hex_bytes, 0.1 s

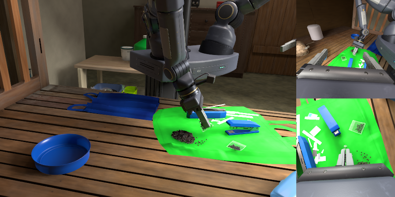R 217 383 725, 52 84 -13, -25 1 -97, 3. L 517 127 787, -85 24 -47, -47 7 88, 110. Camera 427, 1 38 93, 100 -3 0

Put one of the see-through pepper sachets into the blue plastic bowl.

83781376F800800800F6A8008007FF800800800000
